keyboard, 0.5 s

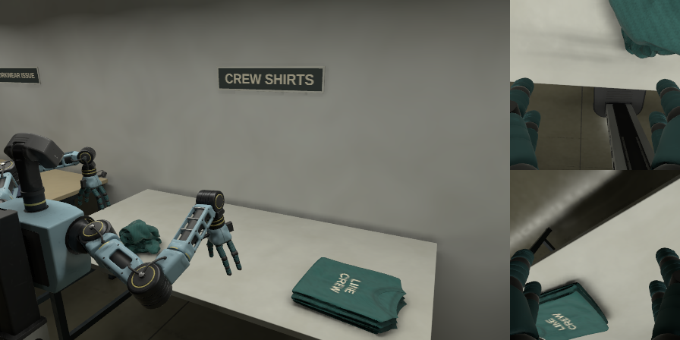R -111 644 1071, 15 99 7, -52 2 85, 112, tips 19 -66 131, 19 66 131, -19 66 131, -19 -66 131. L -733 623 1532, 0 100 0, 92 0 -40, 112, tips 19 66 131, 19 -66 131, -19 -66 131, -19 66 131. Base. Camera 865, 0 30 95, 100 2 0

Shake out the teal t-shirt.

R> a1 r1 s3 L> a1 r1 s3 B 28 0 0.0
